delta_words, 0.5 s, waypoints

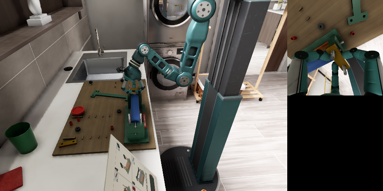R -64 530 823, 1 100 0, 85 -1 52, 26, tips 0 -20 133, 24 14 136, -15 9 136. Base. Camera 672, -1 56 83, 100 2 0

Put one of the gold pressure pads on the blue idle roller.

R left 1 down 14 tipaway 0 close 15t500503498i485492492m510494492 B500500500
